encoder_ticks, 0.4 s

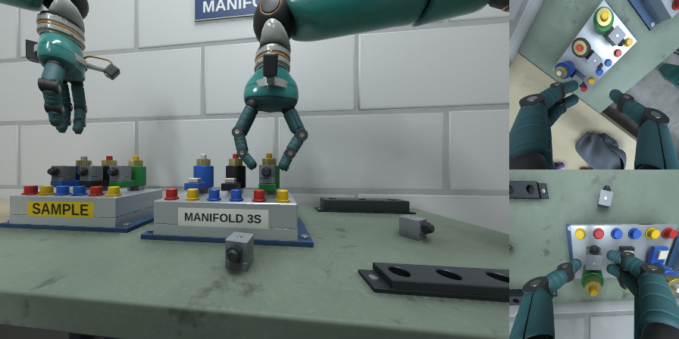R joints 135 44 -80 93 113 -90 -14, 467 17 119, -3 5 -100, -5 100 5, 36, tips 0 -28 146, 12 26 146, -12 26 147. L joints 130 98 -76 96 -70 109 -110, 463 397 194, 1 0 -100, -77 -63 -1, 45, tips 0 31 145, 12 -31 147, -12 -31 146. Torso joints 370. Base. Head 6 0. Camera 183 9 104, 99 10 0, 10 -99 0
3581,2543,1141,3102,3332,1029,1891,36,0,-28,146,12,26,146,-12,26,147,3529,3164,1181,3145,1254,3287,797,45,0,31,145,12,-31,147,-12,-31,146,370,0,0,2048,2115,2049

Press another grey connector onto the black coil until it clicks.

3586,2630,1156,3151,3348,995,1794,37,0,-27,146,12,26,146,-12,26,147,3530,3163,1181,3145,1254,3287,799,45,0,32,145,12,-31,147,-12,-30,146,370,0,0,2048,2115,2048
